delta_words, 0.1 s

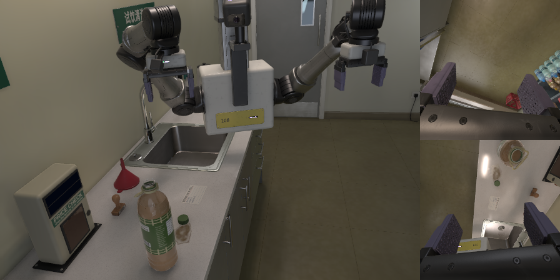R -121 248 809, 0 100 0, -99 0 -11, 94. L 377 271 853, 0 100 0, 99 0 11, 94. Base. Camera 777, -3 43 90, 100 8 0

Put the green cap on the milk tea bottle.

R left 3 down 29 away 9 ccw 2 close 34 L left 23 down 20 near 2 tipaway 1 ccw 2 tipleft 2 B500500500
